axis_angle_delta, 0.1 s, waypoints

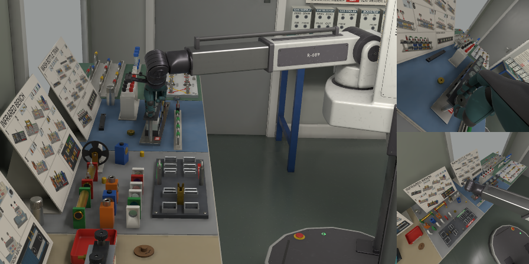R 702 297 119, 0 0 -100, 35 -94 1, 22, tips 17 29 121, 25 65 123, 6 67 123, -8 29 71, -16 30 61. Base. Camera 61 2127 849, 23 -90 -38, -96 -26 3

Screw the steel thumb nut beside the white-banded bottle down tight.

position: -0.1 0.0 0.0; rotation: 0.00 0.01 1.00 56.1; gripper: 2.7; thumb: 0.0 -0.2 0.0; index: 0.0 0.3 0.0; middle: 0.0 0.3 0.0; ring: 0.0 -0.1 -0.1; little: 0.0 0.0 0.0
base: 0.0 0.0 0.0
